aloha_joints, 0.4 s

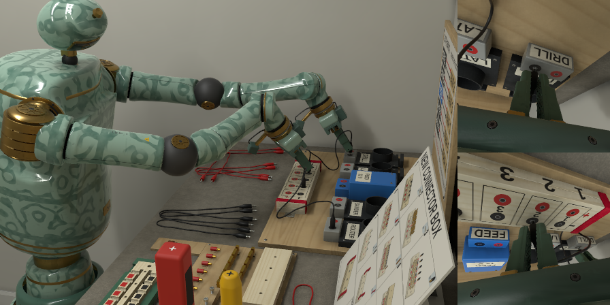R joints 86 -8 -65 55 66 -85 58, 679 101 67, 52 23 -82, -41 91 0, 9. L joints 88 10 -37 30 58 -79 29, 802 255 66, 54 -2 -84, 4 100 0, 10. Torso joints 240. Base. Camera 640 -1320 625, -11 93 -34, 99 10 -3
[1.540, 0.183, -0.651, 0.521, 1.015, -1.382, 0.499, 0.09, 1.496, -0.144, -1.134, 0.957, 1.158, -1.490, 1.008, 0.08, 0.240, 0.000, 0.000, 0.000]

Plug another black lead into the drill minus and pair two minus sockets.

[1.563, 0.155, -0.654, 0.423, 1.010, -1.334, 0.447, 0.00, 1.493, -0.163, -1.135, 0.911, 1.157, -1.470, 0.982, 0.00, 0.240, 0.000, 0.000, 0.000]
